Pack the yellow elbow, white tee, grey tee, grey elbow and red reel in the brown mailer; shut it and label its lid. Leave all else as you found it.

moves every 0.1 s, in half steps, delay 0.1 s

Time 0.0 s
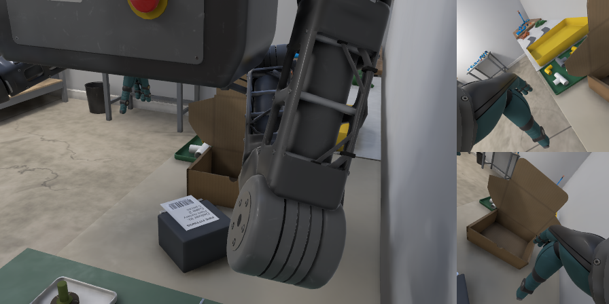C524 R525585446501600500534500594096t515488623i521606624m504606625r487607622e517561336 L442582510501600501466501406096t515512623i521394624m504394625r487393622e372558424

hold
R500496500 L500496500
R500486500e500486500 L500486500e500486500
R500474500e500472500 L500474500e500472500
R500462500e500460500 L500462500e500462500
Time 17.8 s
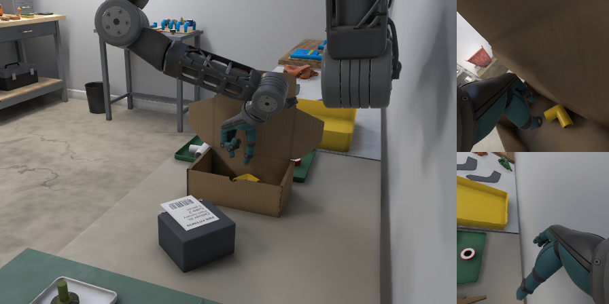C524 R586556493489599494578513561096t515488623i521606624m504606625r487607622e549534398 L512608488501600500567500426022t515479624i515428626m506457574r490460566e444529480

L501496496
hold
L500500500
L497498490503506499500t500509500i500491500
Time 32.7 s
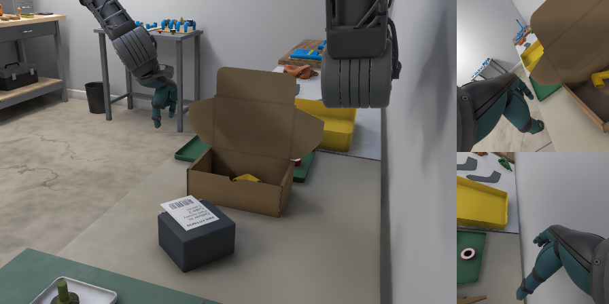C524 R586556493489599494578513561096t515488623i521606624m504606625r487607622e549534398 L462587498496600507468506405035t515487624i516419626m506456574r490460566e410500535

L477496596501462503500
L491506600502462501500
L506516599502462501500
L516522596500462500500
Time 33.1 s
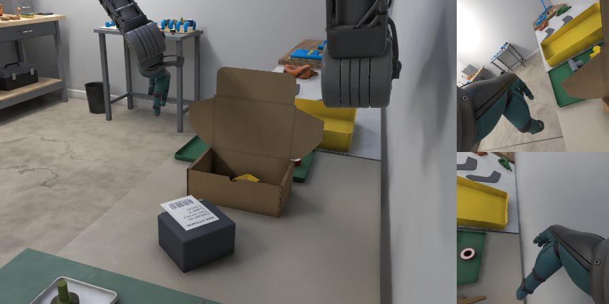C524 R586556493489599494578513561096t515488623i521606624m504606625r487607622e549534398 L458587519493600507496507400035t515487624i516419626m506456574r490460566e410491545

L526530592500462500500
L531538590500464500500
L538544584500464500500e526528506
L541546581500462500500
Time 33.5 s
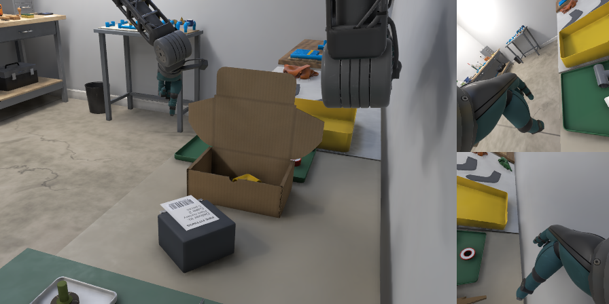C524 R586556493489599494578513561096t515488623i521606624m504606625r487607622e549534398 L464594538492600504523506403035t515487624i516419626m506456574r490460566e414490549

L546548574499462497500
L549552567499462497500
L556552561501464498500
L564550557501464496500
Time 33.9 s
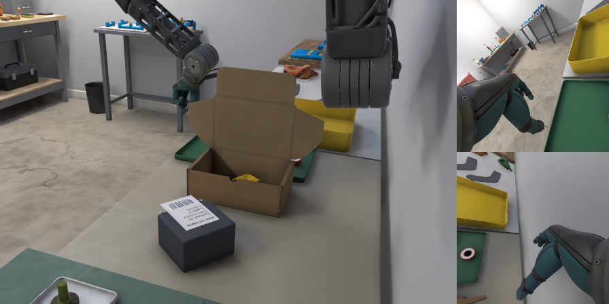C524 R586556493489599494578513561096t515488623i521606624m504606625r487607622e549534398 L474605553492600501550505413035t515487624i516419626m506456574r490460566e420500548

L571544549501464496500e564564478
L576538543501462496500e576562481
L586530534501462496500
L589520524500464496500
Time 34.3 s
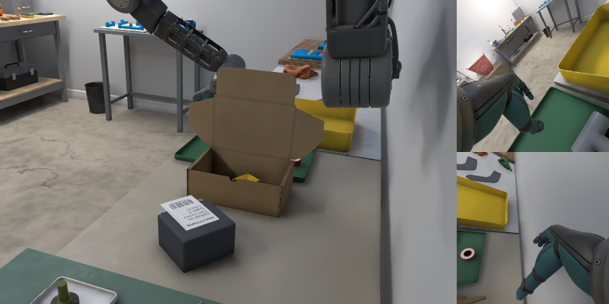C524 R586556493489599494578513561096t515488623i521606624m504606625r487607622e549534398 L492614564495600500574504433035t515487624i516419626m506456574r490460566e438517541

L593508515500464494500
L592498512502464494500
L577494507503470497500
L558492501503478497500
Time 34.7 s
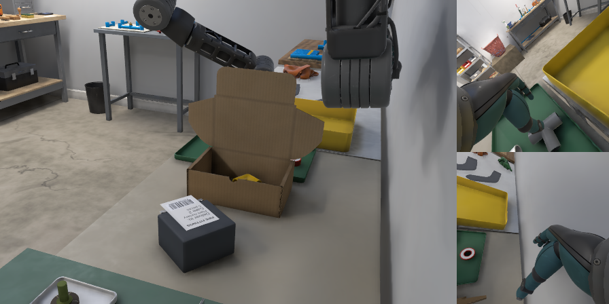C524 R586556493489599494578513561096t515488623i521606624m504606625r487607622e549534398 L509615567499600499588501452035t515487624i516419626m506456574r490460566e452524538

L530496499501488498500
hold
L499500502
hold
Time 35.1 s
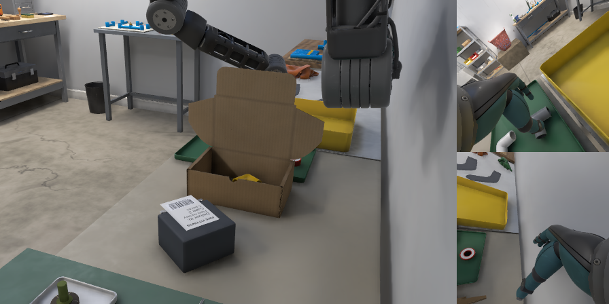C524 R586556493489599494578513561096t515488623i521606624m504606625r487607622e549534398 L515614567499600500591500459035t515487624i516419626m506456574r490460566e461526536

hold
hold
hold
L499500502
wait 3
L497518501t500494500i500505500
L497536501501500498500
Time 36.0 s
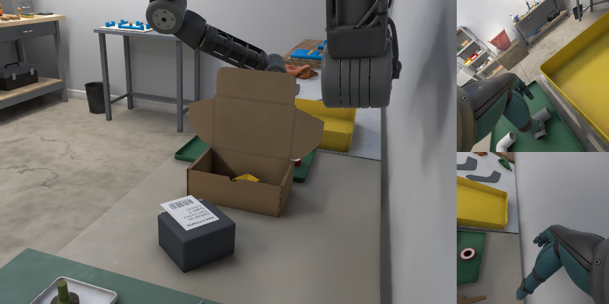C524 R586556493489599494578513561096t515488623i521606624m504606625r487607622e549534398 L515614567500600500591500458035t515487624i516419626m506456574r490460566e460525536

L498544499t500494500i500505500e519504495
L497542501t500496500i500506500e523502496
L499536504502502501500t499497500i499506500e522504494
L500530500t499497500i499506500e520504493
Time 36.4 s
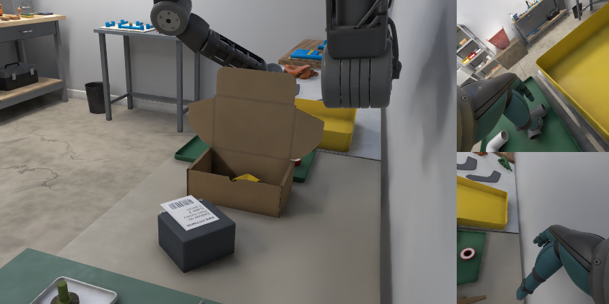C524 R586556493489599494578513561096t515488623i521606624m504606625r487607622e549534398 L515622567500600500591500458025t516481624i516425626m506456574r490460566e464526535

L501518498t500496500i500506500
Lt500496500i500507500
Lt500496500i500507500
Lt500496500i500507500
